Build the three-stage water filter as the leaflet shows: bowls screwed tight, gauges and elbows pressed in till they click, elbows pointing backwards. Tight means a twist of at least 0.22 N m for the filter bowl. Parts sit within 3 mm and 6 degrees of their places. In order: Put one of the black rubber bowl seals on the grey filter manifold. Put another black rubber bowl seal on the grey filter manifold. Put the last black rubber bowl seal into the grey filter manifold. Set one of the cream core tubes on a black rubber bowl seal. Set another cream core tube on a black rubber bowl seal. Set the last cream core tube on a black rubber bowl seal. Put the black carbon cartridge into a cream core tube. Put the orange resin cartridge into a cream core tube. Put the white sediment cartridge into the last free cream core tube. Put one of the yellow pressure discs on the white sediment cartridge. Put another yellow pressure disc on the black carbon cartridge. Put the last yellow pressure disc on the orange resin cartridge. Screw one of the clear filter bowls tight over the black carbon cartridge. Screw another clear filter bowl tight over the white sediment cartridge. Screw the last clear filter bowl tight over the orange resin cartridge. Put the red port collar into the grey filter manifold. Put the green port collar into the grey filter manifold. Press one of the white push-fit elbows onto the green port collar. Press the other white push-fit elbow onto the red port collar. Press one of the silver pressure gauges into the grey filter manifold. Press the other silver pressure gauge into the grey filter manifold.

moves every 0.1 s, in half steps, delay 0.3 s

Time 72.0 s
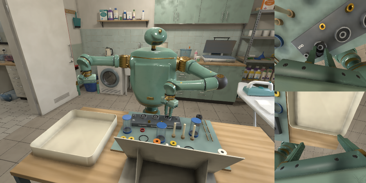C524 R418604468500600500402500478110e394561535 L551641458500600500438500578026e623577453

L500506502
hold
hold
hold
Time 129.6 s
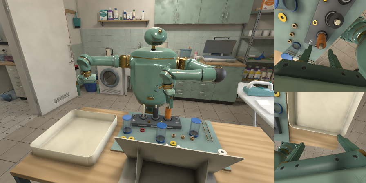C524 R417604468500600500402500478110e394561535 L553618457517599502484501599053e615561448

L549522411496476509500
L549524409494476509500
L549524409494476509500
L552524407493474511500
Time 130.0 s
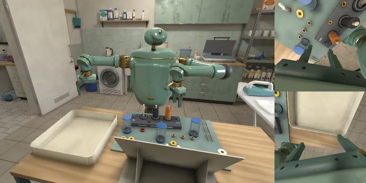C524 R418604468500600500402500478110e394561535 L560612444511599504472499596053e627561454

L552524407493474511500
L549524409492476508500
L550524407492476508500
L550524407492476508500
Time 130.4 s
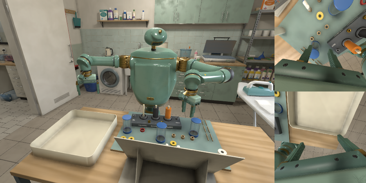C524 R417604468500600500402500478110e394561535 L572618421502600502453499588053e633568457

L550524407490476508500
L550524407490474508500
L550524407490474508500
L547522408490476506500
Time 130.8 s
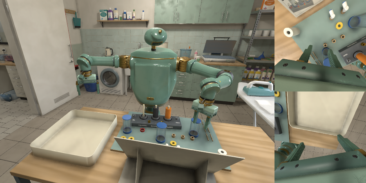C524 R417604468500600500402500478110e394561535 L583623401495600497438499578053e633572457

L542520423491480504500
L531516443491486502500
L517508469494492501500
hold
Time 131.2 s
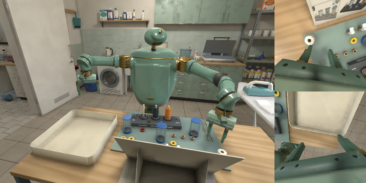C524 R418604468500600500402500478110e394561535 L593627384491599491426499567053e626575454

hold
hold
L502520498
L504540499
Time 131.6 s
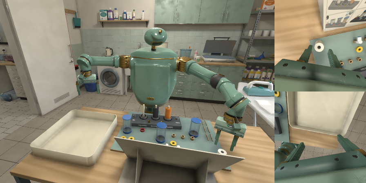C524 R418604468500600500402500478110e394561535 L598630374490599487420500560053e621576451

L502554500
L502556500
L500544500
L500530500
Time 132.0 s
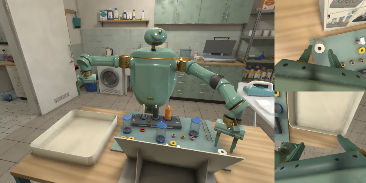C524 R418604468500600500402500478110e394561535 L598633373490599486420500560053e620578451

L500516502
hold
hold
hold
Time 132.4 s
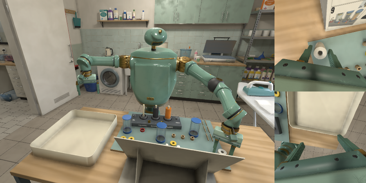C524 R418604468500600500402500478110e394561535 L599644373490599486420500560053e618582451

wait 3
L502496500
hold
L500498500
hold
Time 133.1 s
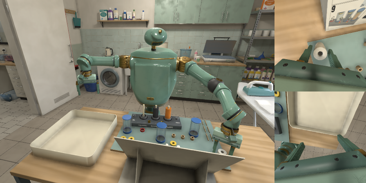C524 R418604468500600500402500478110e394561535 L599645373490599486420501560053e619583452

L500500502500500502500
hold
L501498504
hold
hold
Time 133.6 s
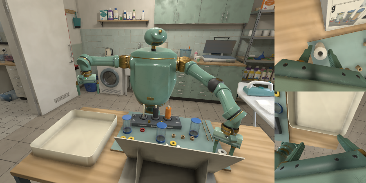C524 R417604468500600500402500478110e394561535 L599645373490598486420500560053e619583452

hold
L500498502500500500480
hold
hold
hold
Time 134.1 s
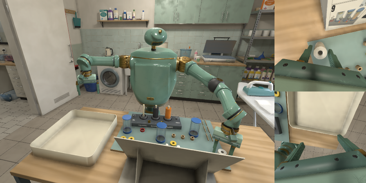C524 R418604468500600500402500478110e394561535 L599645374489598486420500560053e620583452

L500484502
L497460503500500500496
L487436513
L471422530
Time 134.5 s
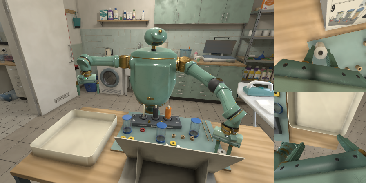C524 R418604468500600500402500478110e394561535 L599645374489598486420500560036e620583452

L453428547
L435448559
L425466567e521480509
L423476571502500500500
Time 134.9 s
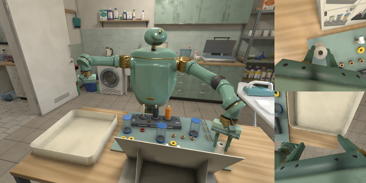C524 R418604468500600500402500478110e394561535 L595632377490598485420500560036e625578453

L422476575
L422478575
L420478572
L420480572
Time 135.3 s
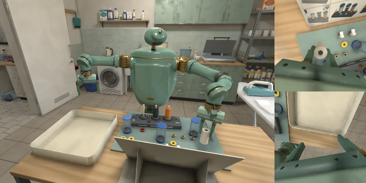C524 R417604468500600500402500478110e394561535 L580624390490598485420501560036e630574456

L420480572
L420478572
L420478574
L420478572
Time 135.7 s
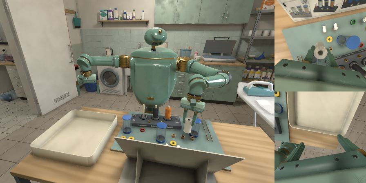C524 R418604468500600500402500478110e394561535 L563619406489598485420500560036e628571455

L423478571
L423478571500500500500
L423478571
L422478573
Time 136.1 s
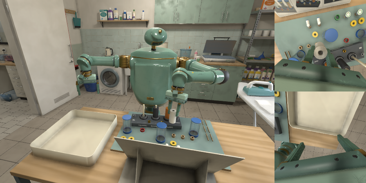C524 R418604468500600500402500478110e394561535 L546614421489598486420500560036e621567450

L420478572
L420478572e416472489
L422478573e415470495
L423478571e414468501
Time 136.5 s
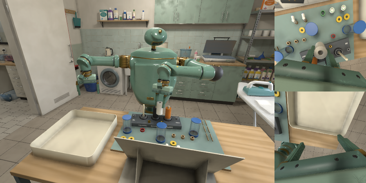C524 R418604468500600500402500478110e394561535 L529610436490598485420500559036e607560446

L433488561e425480504
L453508543
L474516525
hold
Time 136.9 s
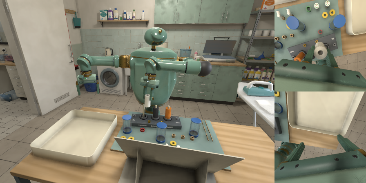C524 R417604468500600500402500478110e394561535 L514606450490598486419500559036e588553445

hold
hold
hold
L513506515502500498500
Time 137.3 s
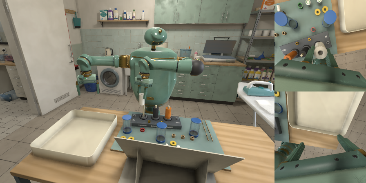C524 R417604468500600500402500478110e394561535 L505607458490598486420500559036e580553445

L522512530505500497500
L519516525505500497500
L511518513
L503520505
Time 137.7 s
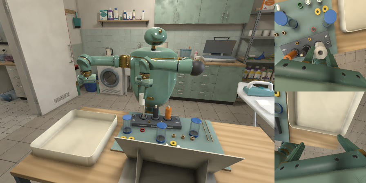C524 R417604468500600500402500478110e394561535 L505607458490598486420500559036e581553445

L502518502
L500510500
hold
hold
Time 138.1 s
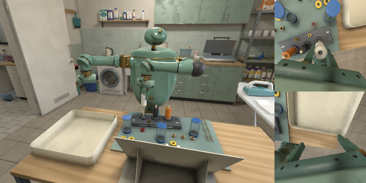C524 R417604468500600500402500478110e394561535 L508612463491599489420500559036e582554445

hold
L502520502
L502540502
L500556500e497550497
L500566500
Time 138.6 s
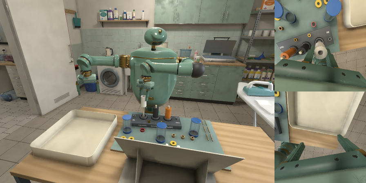C524 R417604468500600500402500478110e394561535 L508613462491599489420500559036e581555445

L500564500
L500556500
L500540502
L502524502
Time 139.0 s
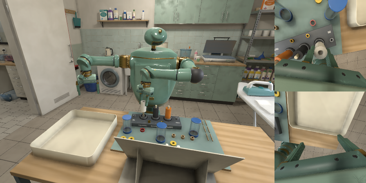C524 R417604468500600500402500478110e394561535 L508625463492599489420500560036e581565444

hold
L502508500
hold
hold
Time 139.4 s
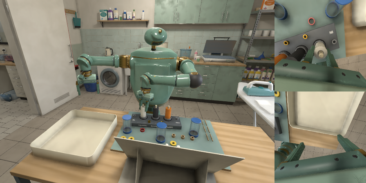C524 R418604468500600500402500478110e394561535 L508633462491599488420500559036e581571445

L500508500502500498511
hold
hold
hold
L502482502
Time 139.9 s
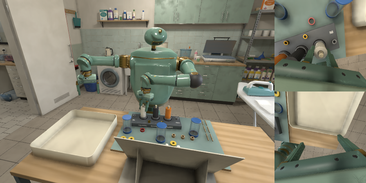C524 R418604468500600500402500478110e394561535 L508633463491599488420500559038e581571445

L502458502
L500432500500502500500
L499410496500504500500e504442499
L491412477498518502500
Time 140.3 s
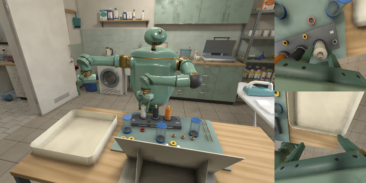C524 R418604468500600500402500478110e394561535 L508633463492599489420500559047e581571445

L477434448498542502500
L466466423498560502500
L461500411497570503500
L460520407497574505500
